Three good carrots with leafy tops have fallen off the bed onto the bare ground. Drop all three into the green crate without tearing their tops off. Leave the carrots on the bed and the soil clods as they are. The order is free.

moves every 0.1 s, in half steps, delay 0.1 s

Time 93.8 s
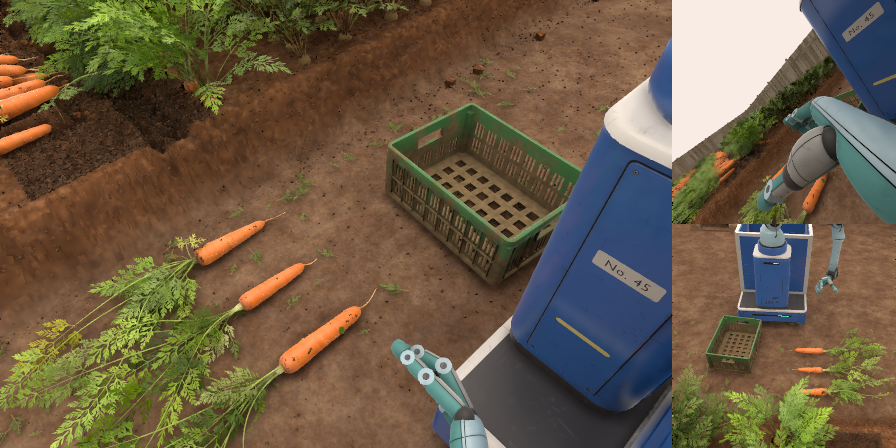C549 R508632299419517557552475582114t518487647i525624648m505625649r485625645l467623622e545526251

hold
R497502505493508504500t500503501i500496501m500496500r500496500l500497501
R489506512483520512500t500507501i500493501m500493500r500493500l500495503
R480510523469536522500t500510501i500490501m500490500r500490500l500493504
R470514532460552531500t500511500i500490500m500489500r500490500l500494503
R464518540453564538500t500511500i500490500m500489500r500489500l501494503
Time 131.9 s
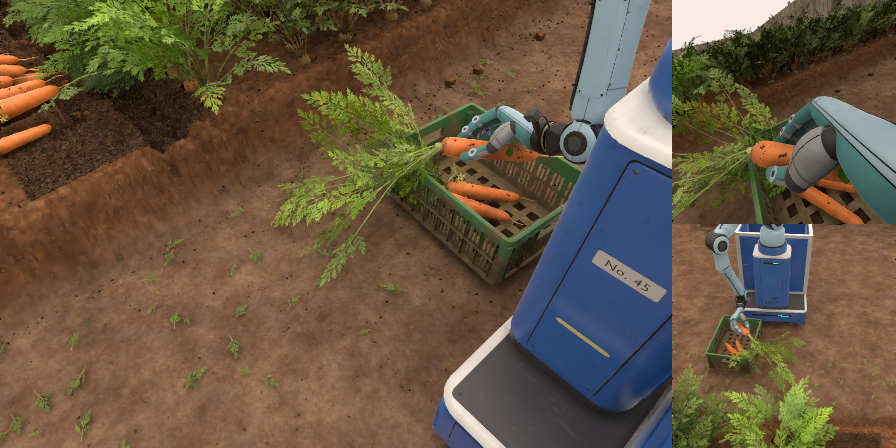C549 R570667455426566515513491599035t519521648i525574649m505573650r485566644l467569630e613531447

R547498529
R526498517
hold
hold
hold
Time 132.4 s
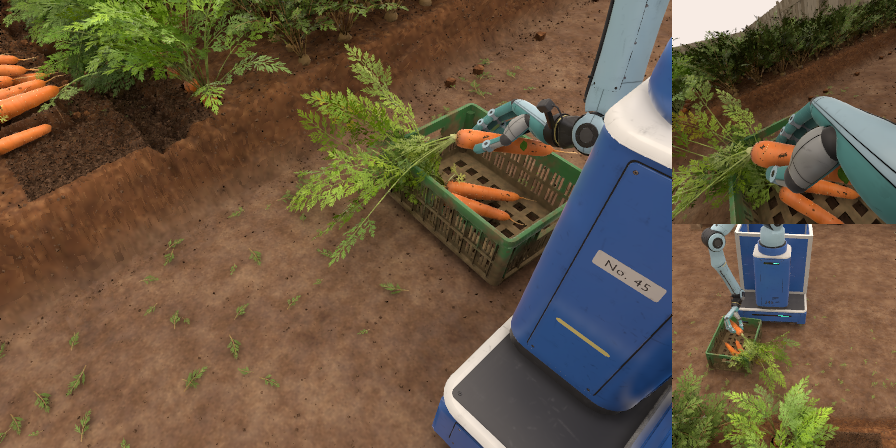C549 R578667460427566518518493598035t519521648i525574649m505573650r485566644l467569630e622529447

hold
R500528500
R500560500
R498592501
R498606501499502498500
R499606503
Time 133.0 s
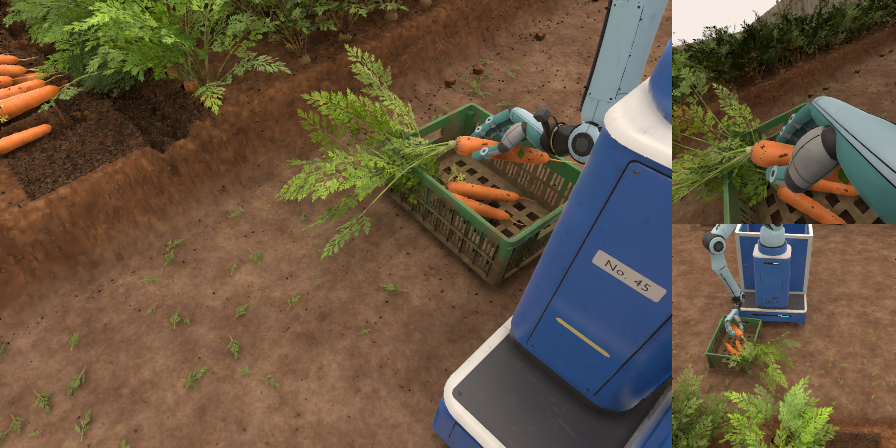C549 R578674460427566518518493598035t519521648i525574649m505573650r485567645l467569630e622536446

R501600502t501522496i500488497m500492497
R500588500t500508499i500496499m500497499r500499500
R500574500t500499500i499500500m500501500r500501500
R500550500i499500500l500501500
R500530500i500501500m500501500r500501499l500502500
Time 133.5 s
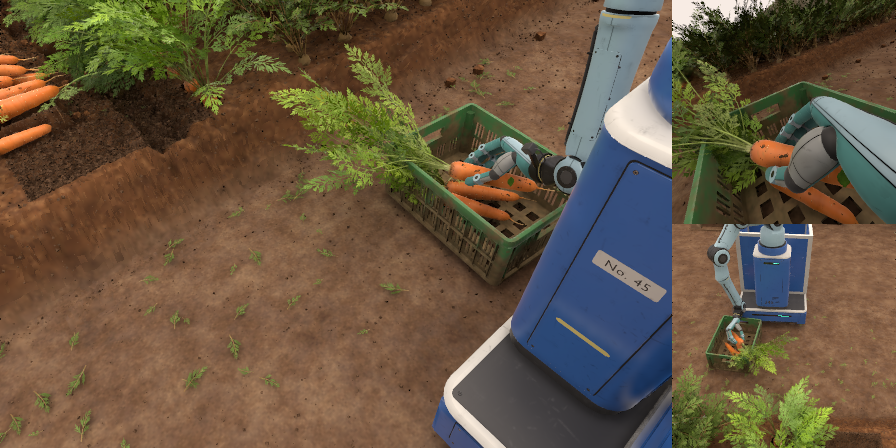C549 R578693461427566519519493598038t520519648i525575649m505574650r485568645l467569630e621555443

Rt500501500i500501500m500501500
Rt500499500i500503500m500503500r500502499l500504500
Rt500497499i500509499m500508499r501506499l500508500
Rt499496499i501515499m500514499r500514500l500509500
Rt499495500i501514500m500516500r500519500l500515500
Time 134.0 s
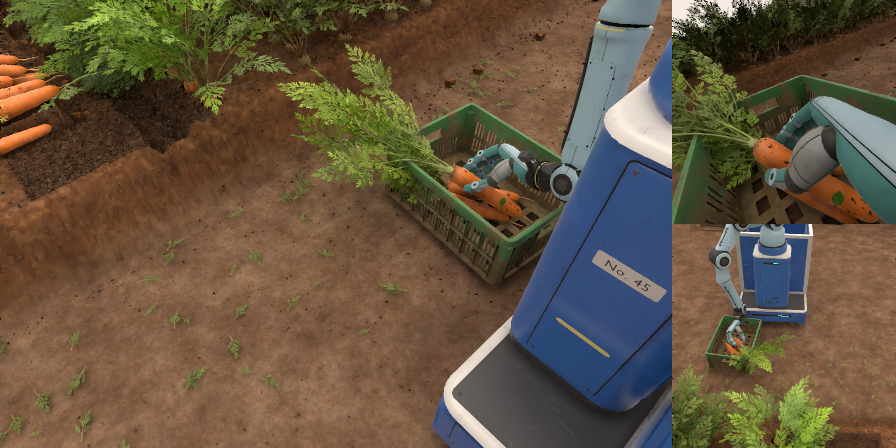C549 R578697461428567519519493598045t519516648i524579649m505578650r485572644l468574630e620558442

Rt499494500i500512500m500515500r500521500l499518501
Rt499492501i500510501m500512500r501515500l500519500
R500496500t499491500i500511500m500511499r501515500l500517499
R501472497t500490500i500511500m500511500r500513500l500515498
R501438497t500494500
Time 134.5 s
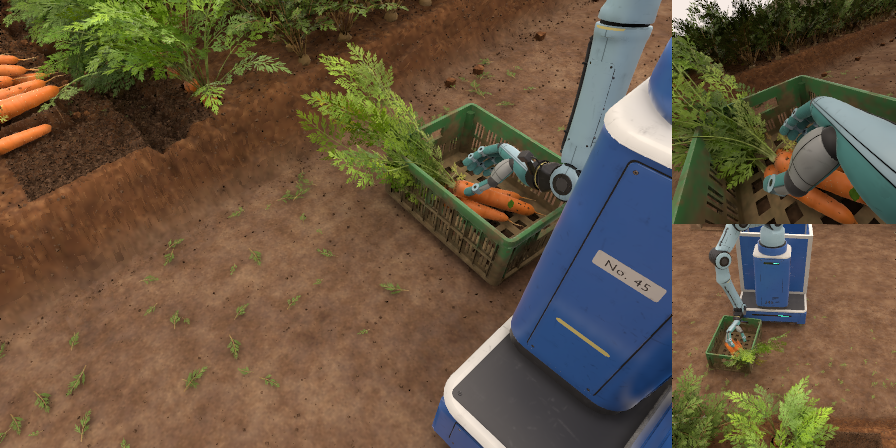C549 R578697461428567519519493598076t518506648i525600650m505600649r485598645l467600631e620558442

R503402497503500501500t500498500m500504500
R506378494t500502500
R510362493505498503500t500503500
R513356488508498504500t500503500
R519356486512498505500t500503500
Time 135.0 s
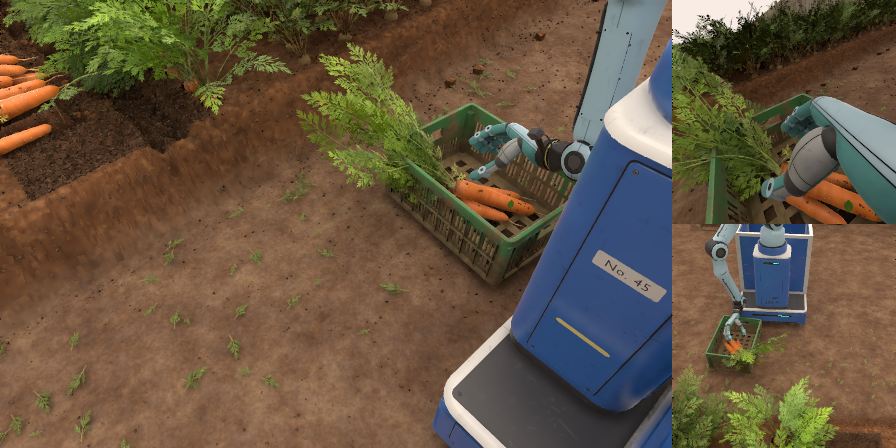C549 R579679460428567520519491598088t518502648i525607649m505607649r485608644l467610629e622541445

R523362480512498505500t500502500
R525374480514498506500
R525388480514498506500
R524406482513498507500
R522424483512498505500
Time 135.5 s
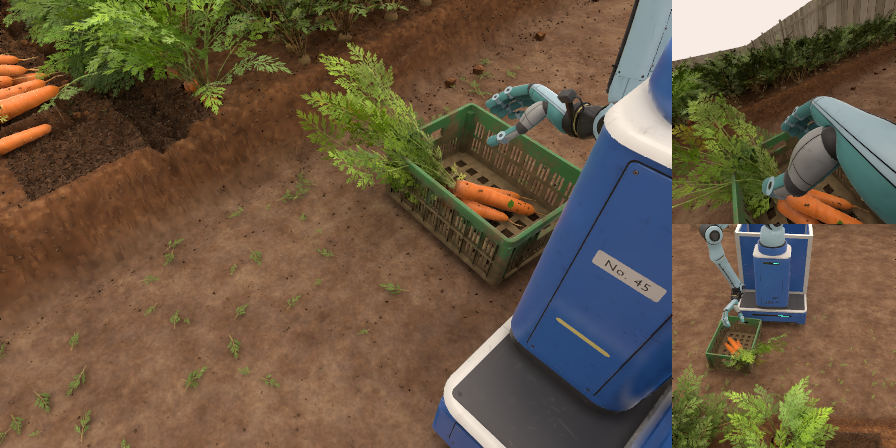C549 R583653457427563525519484597085t518504648i525607649m505607649r485608644l467610629e630521443

R517450486
hold
hold
hold
hold
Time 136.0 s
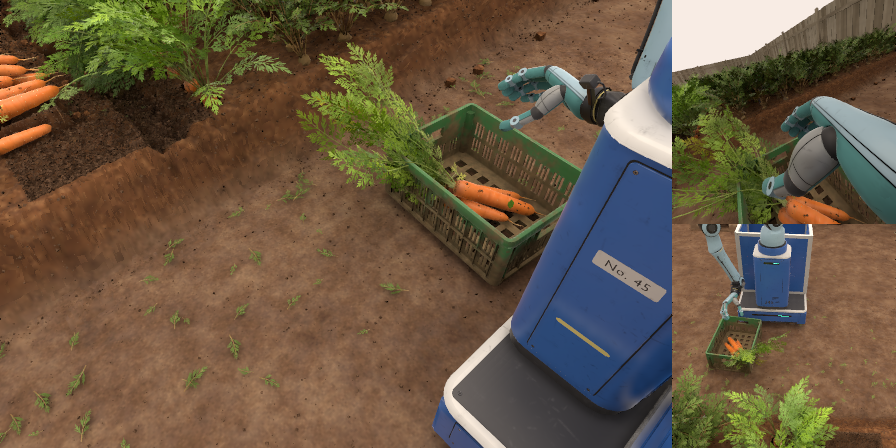C549 R586643455426561528518479596085t518504648i525607649m505607649r485608644l467610629e636514441

hold
hold
hold
hold
hold
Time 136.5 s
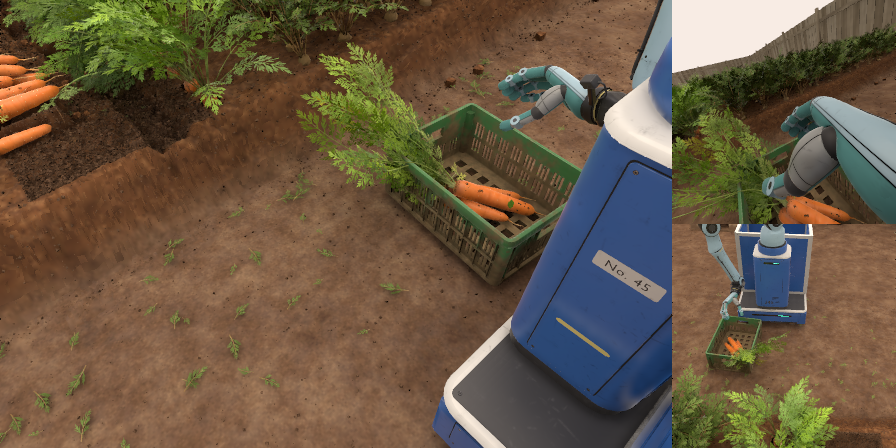C549 R586642455425561527518479596085t518504648i525607649m505607649r485608644l467610629e637514441

hold
hold
hold
hold
hold
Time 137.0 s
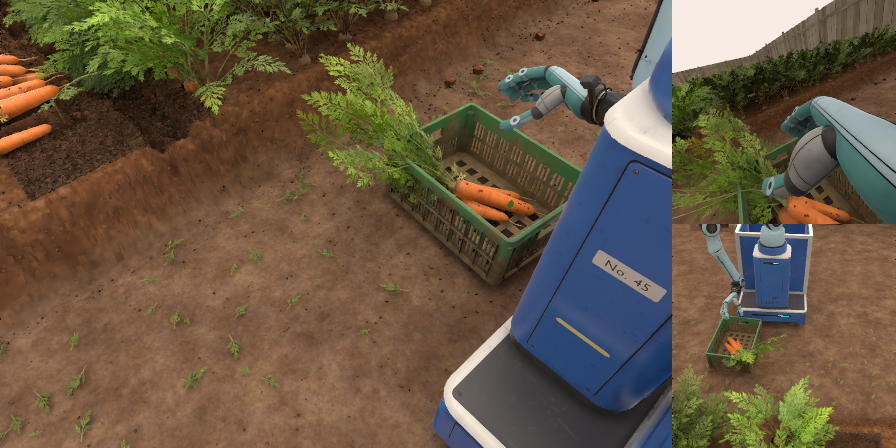C549 R586642455425561527518479596085t518504648i525607649m505607649r485608644l467610629e637514441

done
